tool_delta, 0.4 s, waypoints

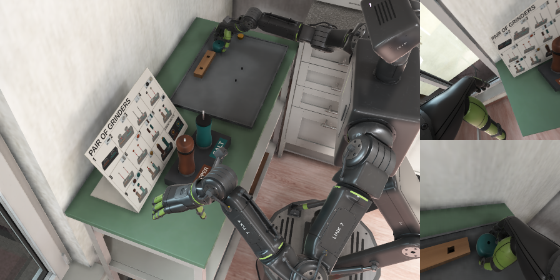R 39 1272 1521, -33 93 -17, -46 0 89, 36, tips 15 11 124, 15 80 125, 6 44 74, -10 40 66, -22 39 60. L -77 1060 601, 0 100 0, 97 0 -23, 96, tips 15 12 123, 21 -106 124, 4 -106 125, -13 -107 122, -28 -104 102. Base. Camera 2085, 0 78 62, 100 0 0

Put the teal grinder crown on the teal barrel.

R500500500500500500482t500511499i501488499m500500497r500500497l501501497 L500500500500500500500 B500501500
